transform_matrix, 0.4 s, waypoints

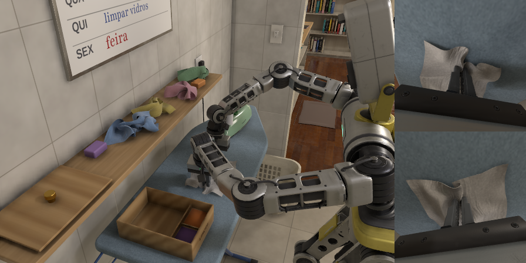R 539 -77 894, 1 14 -99, -100 -1 -1, 7. L 527 49 895, 0 -24 -97, 100 1 0, 4. Base. Camera 236 941 1653, 30 -81 -50, -94 -33 -2
right matrix: 0.011 -1.000 0.011 0.539 -0.990 -0.009 0.138 -0.077 -0.138 -0.013 -0.990 0.894; gripper: 0.007
left matrix: -0.009 1.000 0.003 0.527 0.970 0.009 -0.241 0.049 -0.241 0.001 -0.970 0.895; gripper: 0.004
base: 0.000 0.000 0.000

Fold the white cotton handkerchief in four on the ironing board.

right matrix: -0.001 -1.000 -0.007 0.533 -0.991 0.000 0.137 -0.078 -0.137 0.007 -0.991 0.912; gripper: 0.004
left matrix: 0.000 1.000 -0.003 0.526 0.970 0.000 -0.243 0.049 -0.243 -0.003 -0.970 0.912; gripper: 0.001
